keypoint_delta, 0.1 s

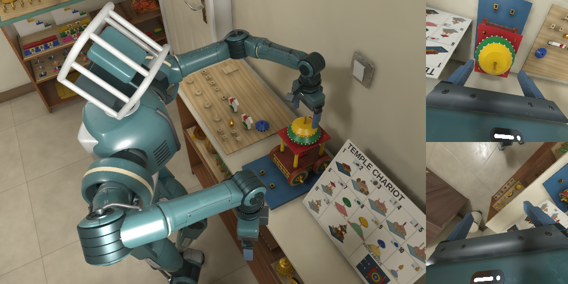R 12 893 456, 0 100 0, 11 0 99, 110. L 225 950 909, 0 100 -1, -45 1 89, 96. Base. Camera 1238, -7 76 65, 100 9 0

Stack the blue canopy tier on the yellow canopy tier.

R500500500 L504478524495499498506499504 B500500500
